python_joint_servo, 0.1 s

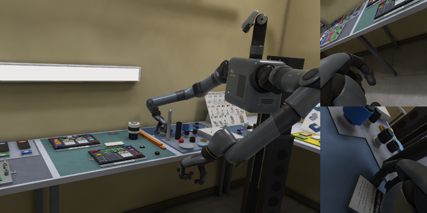R joints 12 57 -19 62 89 -103 -158, 366 -506 4, 9 18 -98, -79 61 4, 31, tips 16 15 110, 27 79 112, 6 44 71, -13 40 63. L joints 22 98 -70 108 -42 9 115, 438 340 100, 1 0 -100, -84 55 -1, 16, tips 17 -24 108, 26 -69 109, 6 -44 75, -13 -40 66. Torso joints 701. Base. Camera 765 1242 588, -20 -96 -21, -98 19 8
right.servo_j([0.216, 0.995, -0.340, 1.089, 1.560, -1.796, -2.749])
right.gripper.move(0.031)
right.move_thumb(0.016, 0.015, 0.110)
right.move_index(0.027, 0.079, 0.112)
right.move_middle(0.006, 0.044, 0.071)
right.move_ring(-0.013, 0.040, 0.063)
left.servo_j([0.390, 1.707, -1.216, 1.884, -0.727, 0.149, 2.004])
left.gripper.move(0.016)
left.move_thumb(0.017, -0.024, 0.108)
left.move_index(0.026, -0.069, 0.109)
left.move_middle(0.006, -0.044, 0.075)
left.move_ring(-0.013, -0.040, 0.066)
torso.move(0.701)
base.move(0.000, 0.000, 0.000)

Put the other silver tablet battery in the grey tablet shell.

right.servo_j([0.202, 1.008, -0.327, 1.122, 1.572, -1.804, -2.734])
right.gripper.move(0.014)
right.move_thumb(0.018, 0.031, 0.108)
right.move_index(0.026, 0.062, 0.106)
right.move_middle(0.006, 0.044, 0.069)
right.move_ring(-0.013, 0.040, 0.061)
left.servo_j([0.389, 1.708, -1.215, 1.886, -0.726, 0.150, 2.004])
left.move_thumb(0.017, -0.023, 0.108)
left.move_index(0.026, -0.069, 0.108)
left.move_middle(0.006, -0.044, 0.074)
